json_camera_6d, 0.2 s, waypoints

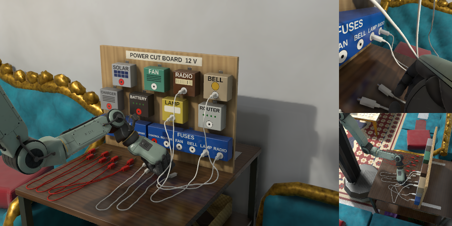R -31 214 1509, 22 79 57, 85 13 -51, 4, tips 22 40 129, 24 73 131, 8 53 89, -13 48 80. Base. Camera 694, -1 -95 -31
{"arm": {"position": [-0.031, 0.214, 1.509], "rotation": [0.473, -0.600, 0.645, 0.853, 0.129, -0.506], "gripper": 0.004, "thumb": [0.022, 0.040, 0.129], "index": [0.024, 0.073, 0.131], "middle": [0.008, 0.053, 0.089], "ring": [-0.013, 0.048, 0.080]}, "base": [0.000, 0.000, 0.000]}

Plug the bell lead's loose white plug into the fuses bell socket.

{"arm": {"position": [-0.017, 0.216, 1.497], "rotation": [0.567, -0.586, 0.578, 0.791, 0.192, -0.581], "gripper": 0.004, "thumb": [0.022, 0.040, 0.129], "index": [0.024, 0.073, 0.131], "middle": [0.008, 0.052, 0.090], "ring": [-0.013, 0.048, 0.080]}, "base": [0.000, 0.000, 0.001]}
